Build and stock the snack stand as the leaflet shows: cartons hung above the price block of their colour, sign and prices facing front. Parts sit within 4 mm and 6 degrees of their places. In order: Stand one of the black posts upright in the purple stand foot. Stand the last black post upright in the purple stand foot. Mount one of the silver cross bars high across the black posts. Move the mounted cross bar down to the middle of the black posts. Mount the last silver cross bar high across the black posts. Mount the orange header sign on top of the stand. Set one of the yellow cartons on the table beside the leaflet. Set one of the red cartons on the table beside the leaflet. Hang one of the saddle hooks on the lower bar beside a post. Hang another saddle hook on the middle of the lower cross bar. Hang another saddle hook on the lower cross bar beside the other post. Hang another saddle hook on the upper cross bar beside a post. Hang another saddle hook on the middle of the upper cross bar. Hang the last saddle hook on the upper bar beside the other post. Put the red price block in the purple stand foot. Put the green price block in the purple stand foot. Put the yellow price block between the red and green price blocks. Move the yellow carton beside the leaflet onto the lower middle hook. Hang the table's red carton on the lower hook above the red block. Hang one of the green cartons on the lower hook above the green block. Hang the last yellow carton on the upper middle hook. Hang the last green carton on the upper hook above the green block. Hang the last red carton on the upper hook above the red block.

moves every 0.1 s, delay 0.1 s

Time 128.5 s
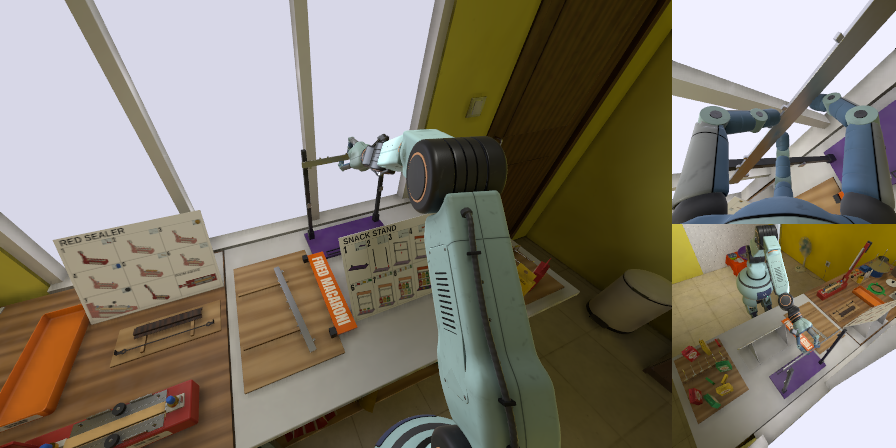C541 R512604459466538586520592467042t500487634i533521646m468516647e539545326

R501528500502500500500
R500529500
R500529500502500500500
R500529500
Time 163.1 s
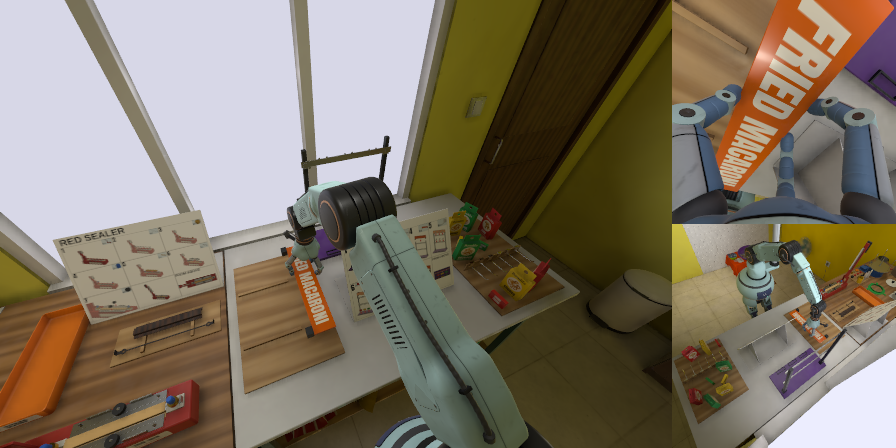C541 R473677392498600504592500539070t500442646i527522645m471522646e508564328

R484455515512491506500
R489453519514491507500
R493453520515491507500
R497453521516491506500
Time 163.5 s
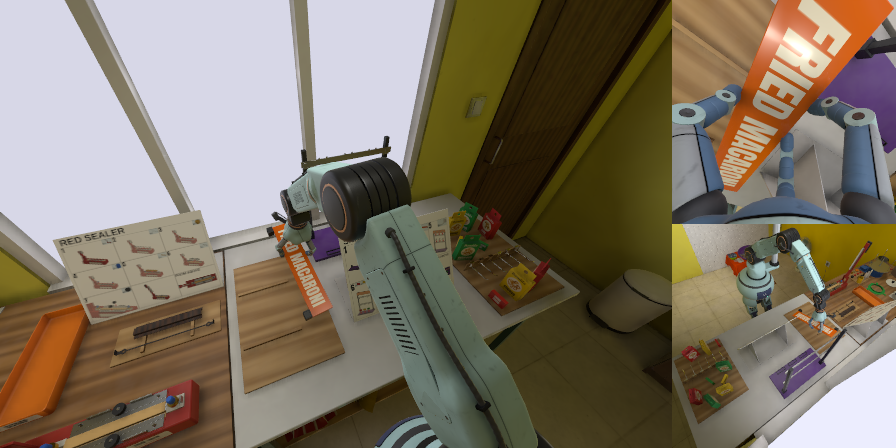C541 R466658400487597523586500550070t500442646i527522645m471522646e509552322

R500453521517491505500m504489498
R504453522518491504500
R507453522519491503500
R510454521520492502500
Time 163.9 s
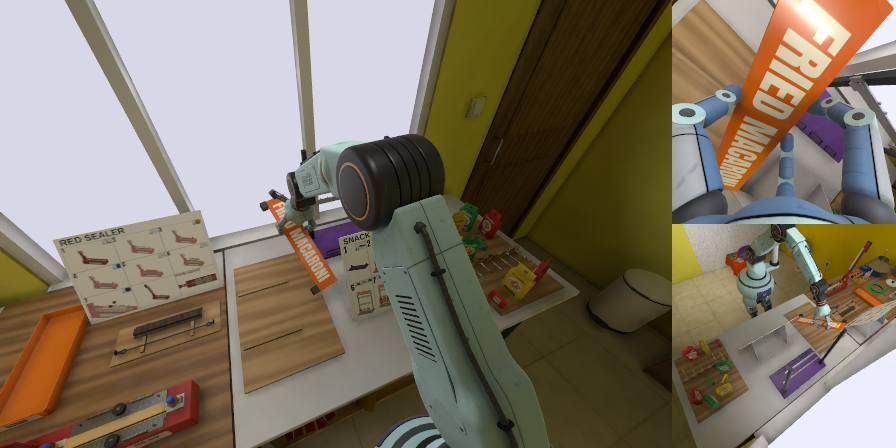C541 R467637410476587544579491561070t500442646i527522645m471522646e515541315

R512455521520493500500i495484497
R514456521520493499500
R517456521521493498500
R520458521521494496500
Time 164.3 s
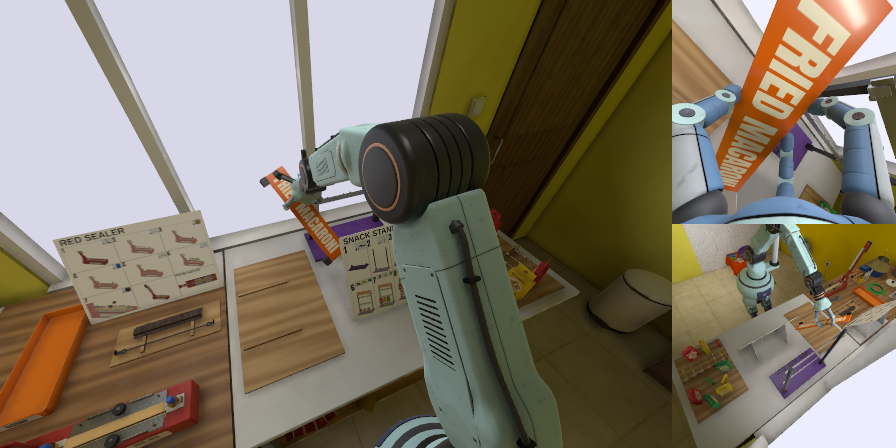C541 R472617419470570565572472564071t500441646i528522645m471522646e521533309

R520459520521495495500
R521462519520496494500
R522464518519497493500m503489498
R523464517520497492500
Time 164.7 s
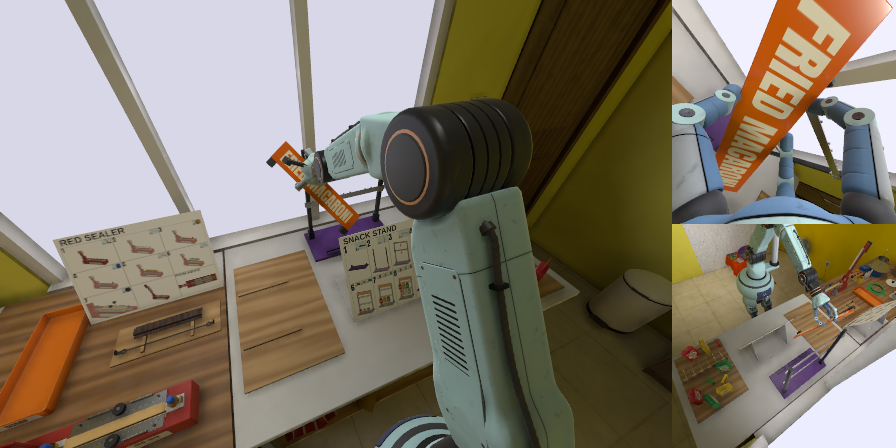C541 R480599428469550581564447556071t500441646i528522645m471521646e526529305

R525462518522498490500
R526459518524498488500
R527459518525498486500
R525461518525499484500
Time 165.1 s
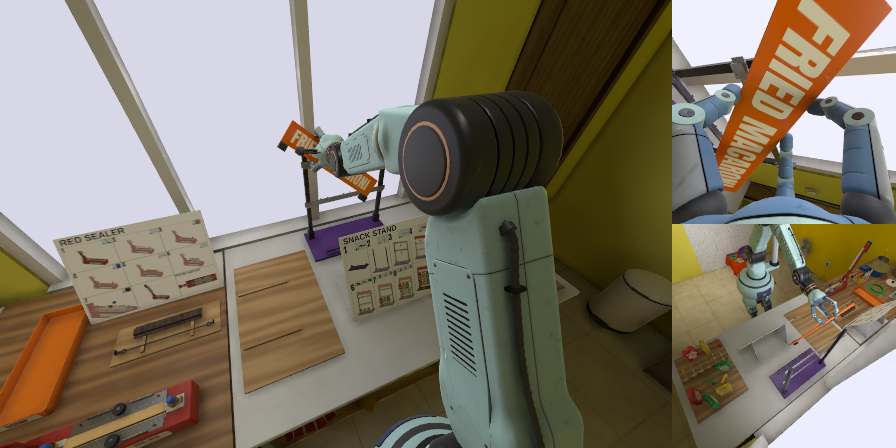C541 R491582436472526592551423537071t500441646i527521645m470521646e530527304

R523462518526499482500
R519466518527499480500
R513471517526499480500
R505486519522498482500i496484497m503490499
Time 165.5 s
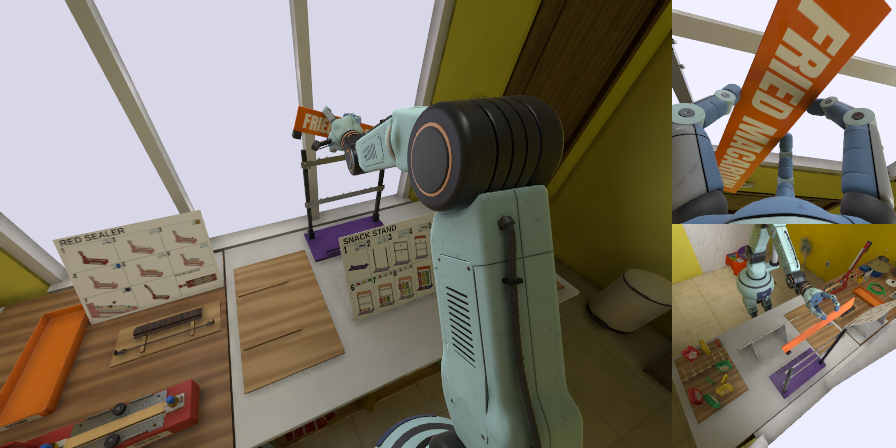C541 R500565445473496596525403504071t500441646i527521645m470521646e533529307

R497503522517498484500
R493515521511498489500
R493519516
R496516510502499499500
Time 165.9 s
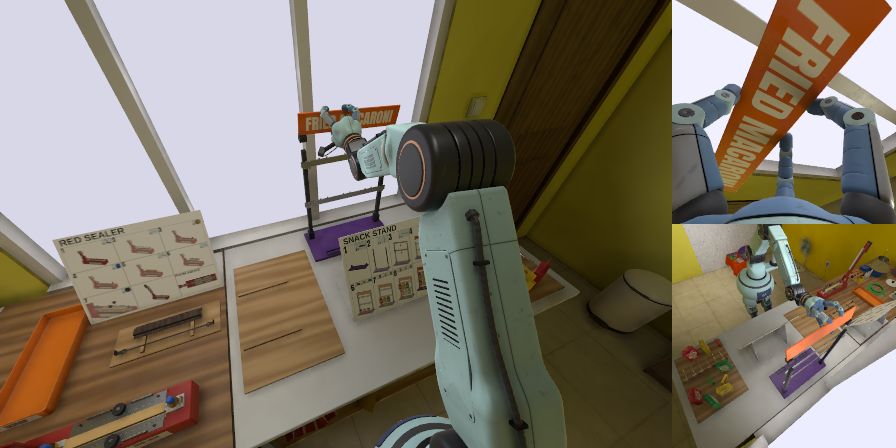C541 R499567453468482593506402483071t500441646i527521645m470521646e533537317

R497510505501500500500
R499504502
hold
R500500500
